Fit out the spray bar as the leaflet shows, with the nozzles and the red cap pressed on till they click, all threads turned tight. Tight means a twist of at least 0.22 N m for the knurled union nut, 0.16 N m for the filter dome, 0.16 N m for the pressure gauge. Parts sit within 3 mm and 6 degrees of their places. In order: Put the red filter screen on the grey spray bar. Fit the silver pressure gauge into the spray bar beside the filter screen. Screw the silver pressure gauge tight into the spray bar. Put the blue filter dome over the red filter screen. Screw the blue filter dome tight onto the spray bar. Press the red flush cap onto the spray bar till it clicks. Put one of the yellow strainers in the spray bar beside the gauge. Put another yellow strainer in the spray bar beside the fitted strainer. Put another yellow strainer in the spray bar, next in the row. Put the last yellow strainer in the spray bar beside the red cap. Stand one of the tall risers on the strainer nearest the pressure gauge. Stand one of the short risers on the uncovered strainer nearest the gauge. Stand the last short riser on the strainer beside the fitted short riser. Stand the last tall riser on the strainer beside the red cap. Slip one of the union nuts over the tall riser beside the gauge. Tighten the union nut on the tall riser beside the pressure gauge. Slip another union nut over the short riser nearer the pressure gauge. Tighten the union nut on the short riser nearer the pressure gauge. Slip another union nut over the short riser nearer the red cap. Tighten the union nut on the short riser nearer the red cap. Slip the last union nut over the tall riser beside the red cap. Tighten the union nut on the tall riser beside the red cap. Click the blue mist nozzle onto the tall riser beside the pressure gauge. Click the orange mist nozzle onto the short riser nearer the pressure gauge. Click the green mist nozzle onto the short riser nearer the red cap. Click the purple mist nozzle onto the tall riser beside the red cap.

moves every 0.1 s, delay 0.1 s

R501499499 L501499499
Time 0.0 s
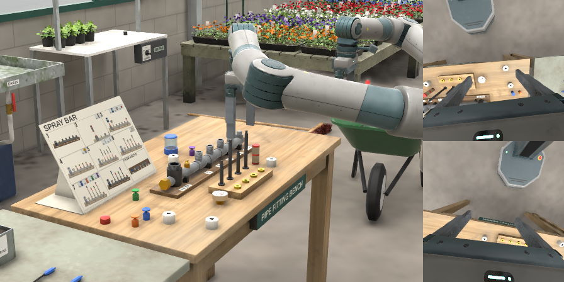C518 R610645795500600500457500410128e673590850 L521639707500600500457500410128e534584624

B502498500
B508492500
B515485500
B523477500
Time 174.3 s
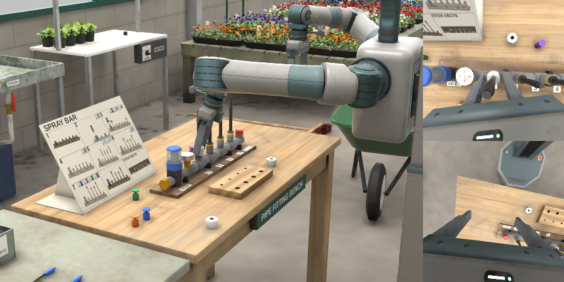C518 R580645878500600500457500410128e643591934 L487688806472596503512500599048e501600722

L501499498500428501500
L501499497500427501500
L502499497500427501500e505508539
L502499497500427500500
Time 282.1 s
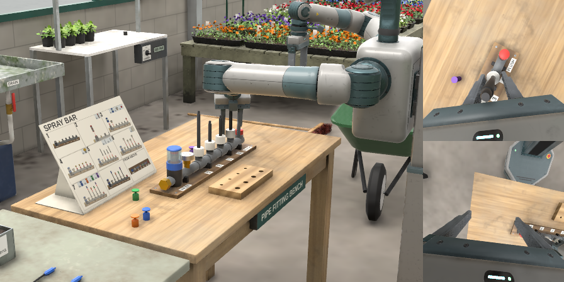C518 R583645904500600500457500410128e660595936 L517689859497596529599500512048e507609756

L500498499500451500500
L500498499500443501500
L499498499500438501500
L499498498500434501500
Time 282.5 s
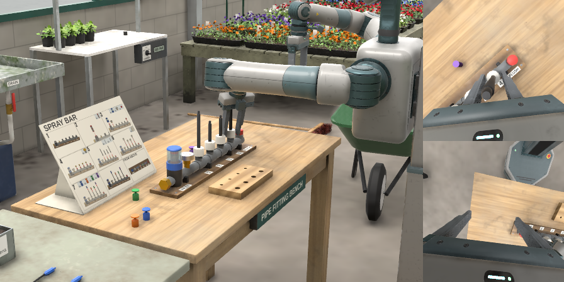C518 R583644904500600500457500410128e660596936 L516689859483596523580500561048e509608763

L499498497500429500500
L500499497500426500500
L501499497500423501500e527506545
L501499497500423501500
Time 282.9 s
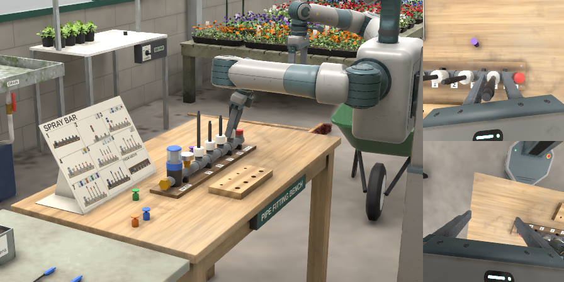C518 R583645904500600500457500410128e660596936 L516688858472596501502500600048e516610776

L502499497500422501500
L502498497500422501500
L502499497500422501500e527513533
L502498497499423501500
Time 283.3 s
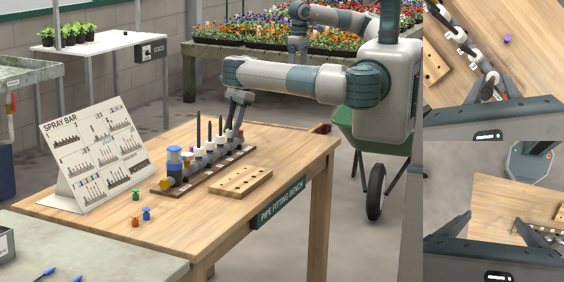C518 R583645904500600500457500410128e659596936 L516688858479596481432500573048e524613788

L503499497499423500500
L503499498500423500500
L503500498500423501500e508510507
L502500498500423501500
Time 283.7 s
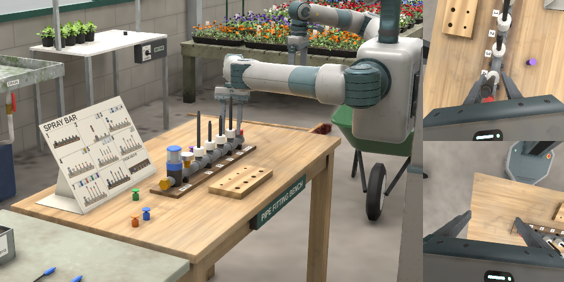C518 R583645904500600500457500410128e660595936 L517688858502596471400501495048e529617793

L502499499500424500500
L502499499500426500500
L501499499500428500500e476511470
L501498499500430500500
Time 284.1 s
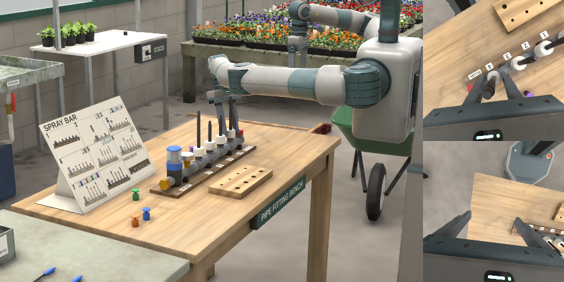C518 R583645904500600500457500410128e660595936 L517688858522596482437500422048e524620786

L501498499500432499500e471508457
L501498500500433499500e474514455
L501498500501434499500
L501498500501439499500
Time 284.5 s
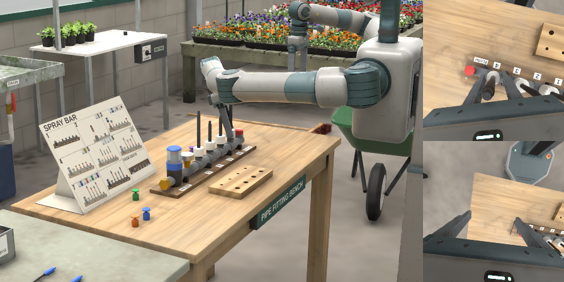C518 R583645904500600500457500410128e660596936 L517688858528596502509500400048e514624771

L501498499501446499460
L501499499501462499460
L500499499500478499460
L501499499500491499490
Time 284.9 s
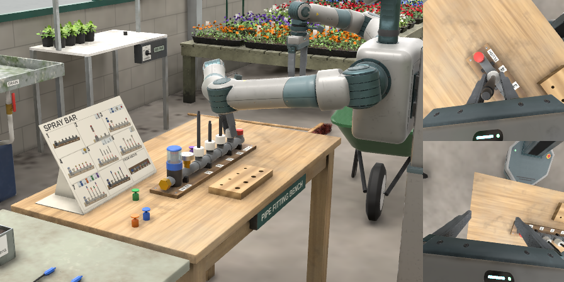C518 R583644904500600500457500410128e660596936 L517688859522596518561500420037e510627761

L501499499500497499490
L501499499500500499490
L501499498500501499500
L501500498500511499500
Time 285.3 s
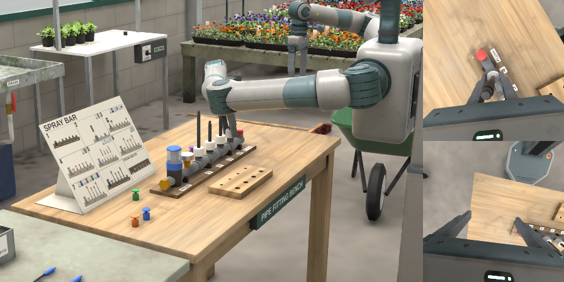C518 R583645904500600500457500410128e660596936 L517688859522596519564500423037e510627761

L501500498500525499500
L501500498500541499500
L501501498500553500500
L501501497500560500500e523488548
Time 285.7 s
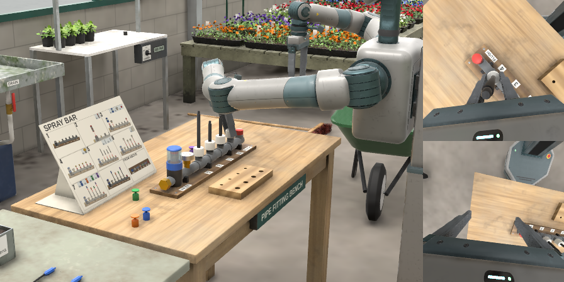C518 R583644904500600500457500410128e660596936 L517688859527596510532500405037e513626768

L501501497499564500500
L501501497499567500500
L501501497500568500500
L500501497500570500500
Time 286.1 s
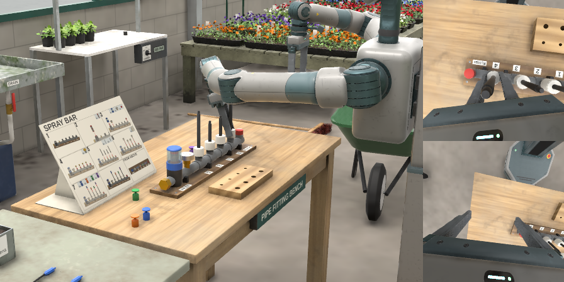C518 R583645904500600500457500410128e660596936 L517688858527596489460501408037e522622783

L500501497500572501500e529489537
L500501497500573501500
L499501498500574501500
L499501498500574501500
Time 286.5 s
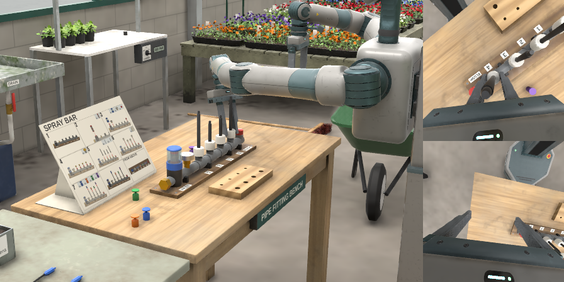C518 R583645904500600500457500410128e659596936 L517688858510596473406500465037e529618793

L499501498500574501500e498493500
L499501499500574501500
L499501499500574501500e486488486
L499501499500575501500
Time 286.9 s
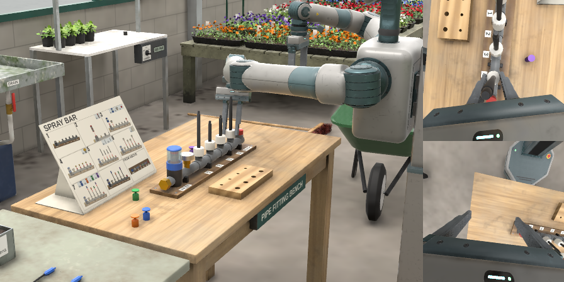C518 R583644904500600500457500410128e660595936 L516688858487596474411500545037e526616790

L499502499500575501500
L500502500500574501500
L500502500500574500500e476489467
L500502500500574500500
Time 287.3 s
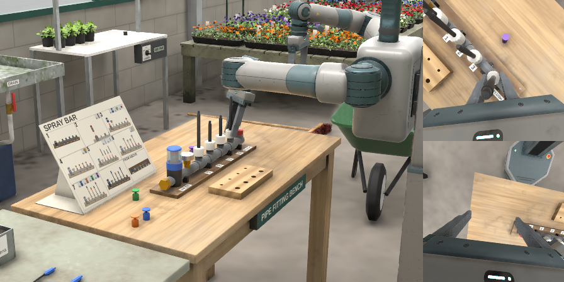C518 R583645904500600500457500410128e660595936 L516689858472596492474500597037e519612781

L501502500500574500500
L501502500500574500500
L501502500500572500500
L502502499500569500500e482495464
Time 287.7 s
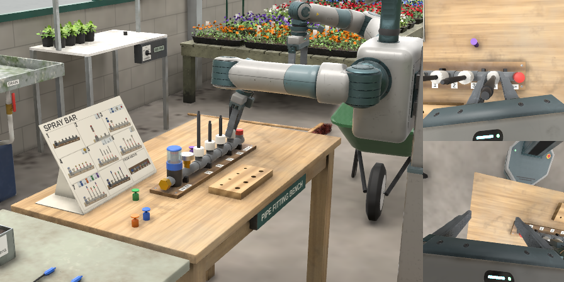C518 R583644904500600500457500410128e660595936 L516689859475596515552500585037e511610767

L501502499500562500500
L502502499500553500500
L502501499500537500500
L501501498500521500500
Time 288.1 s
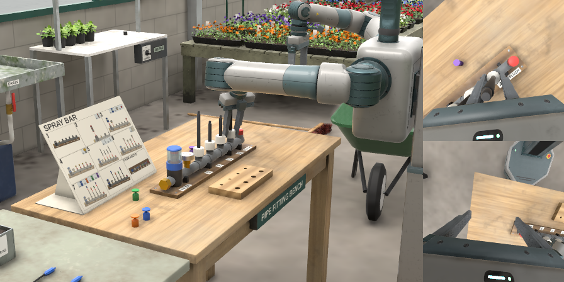C518 R583645904500600500457500410128e660595936 L517689859488596526591500541038e508609759

hold
hold
hold
hold
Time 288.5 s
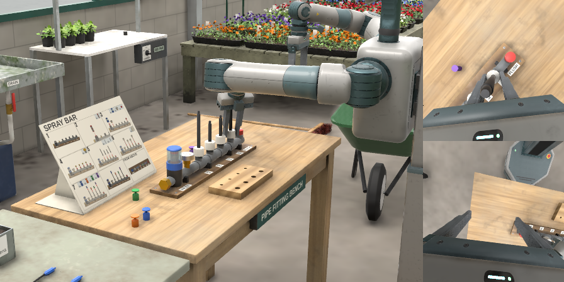C518 R583644904500600500457500410128e660595936 L517689858490596527594500535037e507609758

L500501501501501500513
hold
hold
L501499499500501500500
L501494498
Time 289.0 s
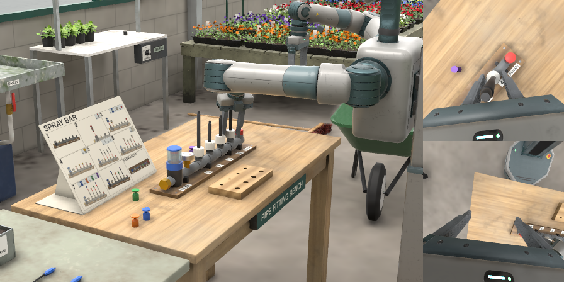C518 R583645904500600500457500410128e660595936 L516690859490596528594500534050e507609758

L501487498
L500474498
L500458499e501473500
L500440499
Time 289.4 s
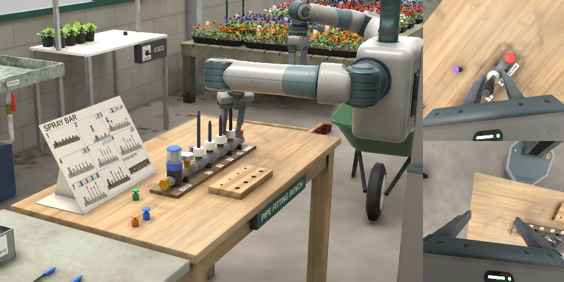C518 R583644904500600500457500410128e660595936 L517685859490596528594500534050e507605757

L501426499
L502421498
L501425498
L500439495499499500500e506466498
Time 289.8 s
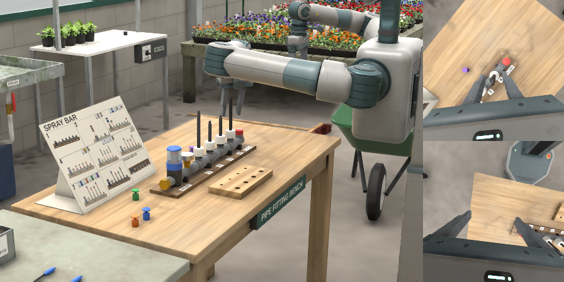C518 R583644904500600500457500410128e660596936 L517659859490596528594500534050e508591756

L498456491499496500500e504474496
L495474478498492499500e500481487
L490488461498488499500e494488473
L485501443497484498500e489495458
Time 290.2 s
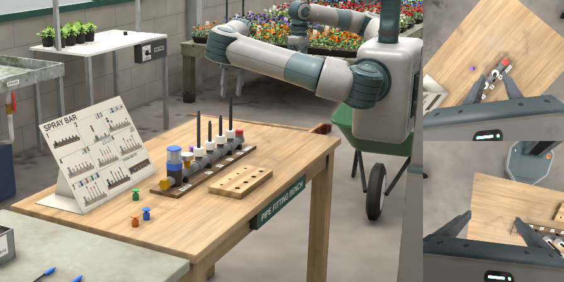C518 R583645904500600500457500410128e660596936 L516649855489596526592500539050e508584752

L481510428497481498500e486501446
L479517420496479498500e486505439
L479521416496479497500e488509435
L479523416496479497500e491511433
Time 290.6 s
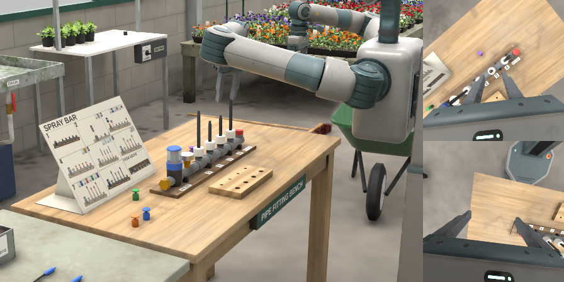C518 R583644904500600500457500410128e660595936 L509652833486597521582500557050e504584732

L478525415496479497500e495511434
L477525416496479497500
L475525416496480497500
L474525417497480496500
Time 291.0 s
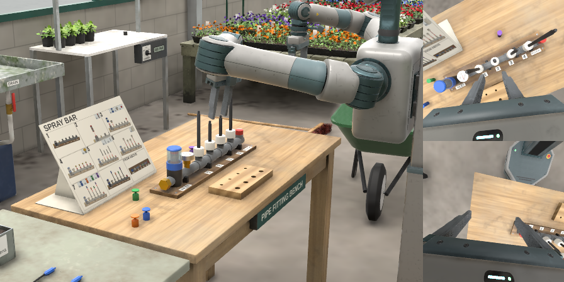C518 R583645904500600500457500410128e660596936 L502660806485598514567500575050e503588710

L471525418497480496500e509516434
L469525420497479496500
L467525421497479496500
L465525423497479496500
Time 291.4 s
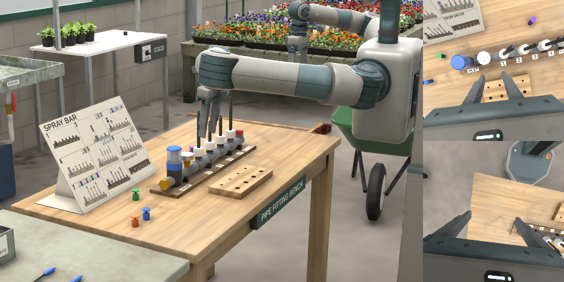C518 R583644904500600500457500410128e660596936 L493668780487599508548499588050e507594688

L462525423498479496500
L460525425498480496500e518516454
L458525426498480496500e518514459
L457525427498480497500e516512467
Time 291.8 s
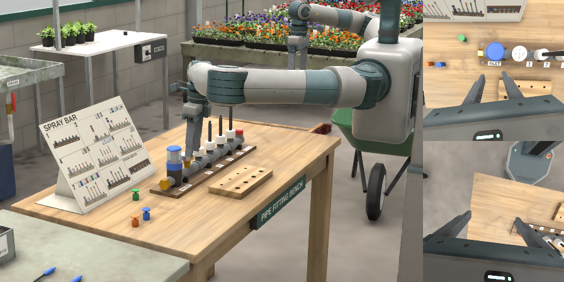C518 R583644904500600500457500410128e660596936 L480676755491600503526499596050e513599671

L456525428499479497500
L455525429499479497500
L455525430500479496500
L457525433500480497500
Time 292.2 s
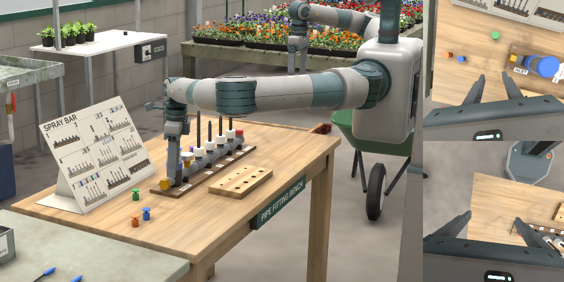C518 R583644904500600500457500410128e660596936 L466685732496600501503500600050e518604662

L461524439500482497500e503510495
L469521451499485498500
L478517466499489499500
L487511480499493500500
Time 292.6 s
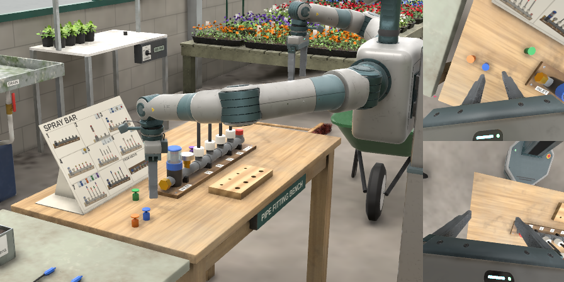C518 R583644903500600500457500410128e660596936 L454693713500600500484500599050e519607661

L494506491500496500500
hold
hold
hold
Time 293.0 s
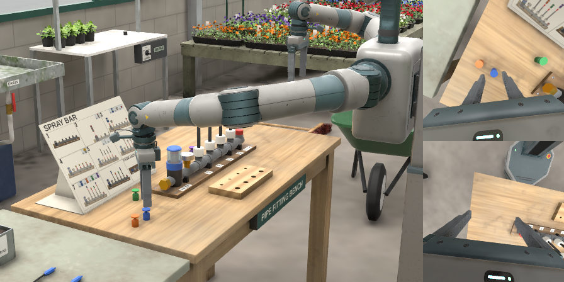C518 R583644904500600500457500410128e660596936 L451695710500600500479500598050e519608661

hold
hold
hold
L501498502
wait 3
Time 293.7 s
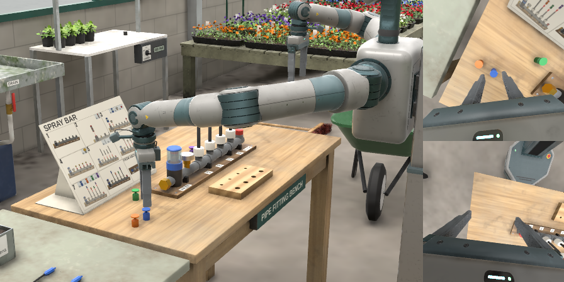C518 R583644904500600500457500410128e660596936 L451695710500600500479500598050e519608661

hold
L501503500
L501507500
L500515500
L500520500
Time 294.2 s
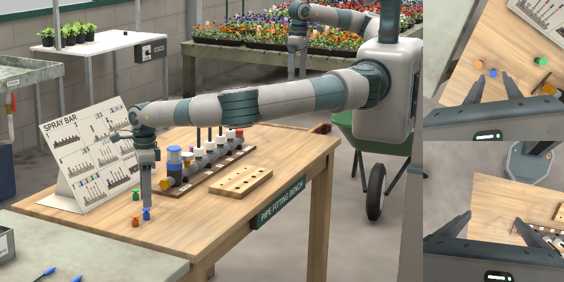C518 R583644904500600500457500410128e660596936 L451697710500600500479500598050e518609662

L501520500
L501516500
L501509500
L501504499500500501460
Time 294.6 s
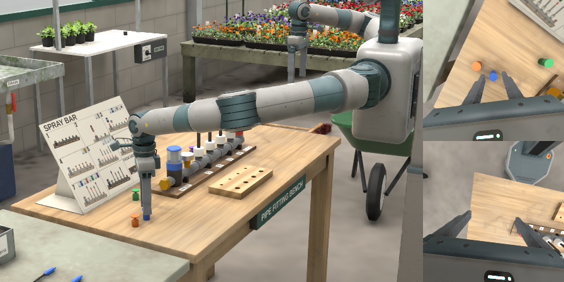C518 R583644904500600500457500410128e660596936 L451703710500600500479500598050e518611663

L501501499500500501460
L501499499500500500460
L501499500500500500490
L501499500500500500490
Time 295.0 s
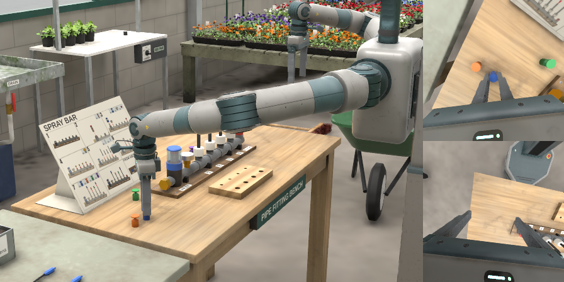C518 R583644904500600500457500410128e660596936 L451704710500600500479500598024e518612662

L501499500500500500490
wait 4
L502494501
L504487503
L511477510
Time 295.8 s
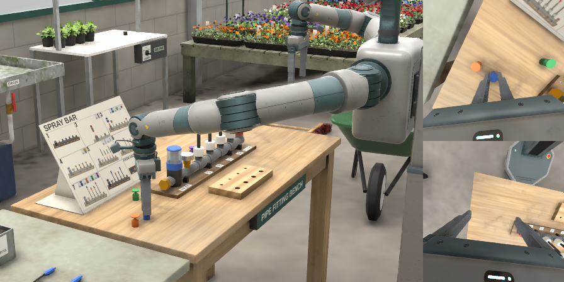C518 R583644904500600500457500410128e660596936 L452702711500600500479500598024e518611662

Re498500500 L519469519e501485498
L527460533
L531453545
L532450555
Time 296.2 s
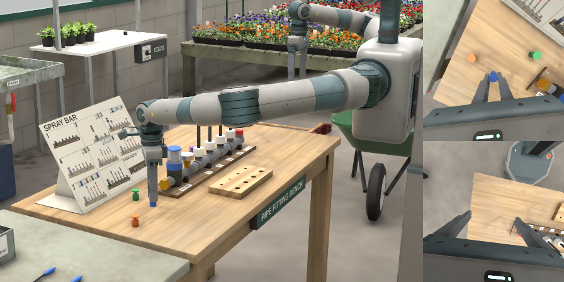C518 R583644903500600500457500410128e660596936 L458691719499600500479500598024e519606661

L532449561
L530451565e483477532
L528453567e482475537
L526455568
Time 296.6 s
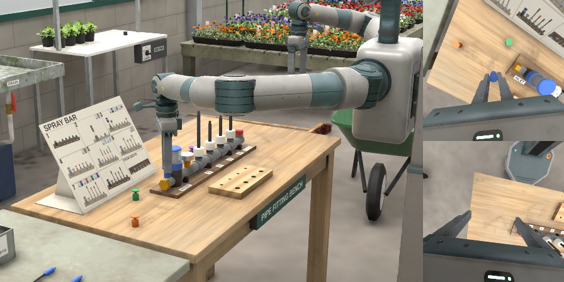C518 R583644904500600500457500410128e660595936 L468675740500600500479500598024e514599669

L525456569
L524457571
L524457572e483476557
L524458572e486474559
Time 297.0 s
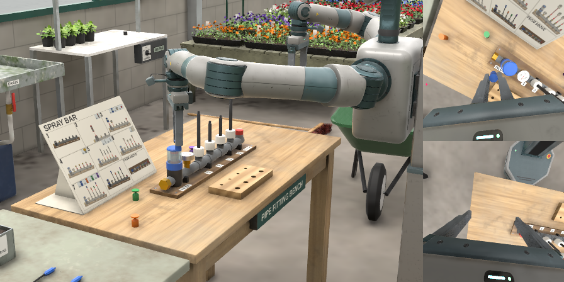C518 R583644904500600500457500410128e660595936 L475662763500600500479500598024e508592685

L523458572e489473562
L523460572e492473565
L523461571
L523466567
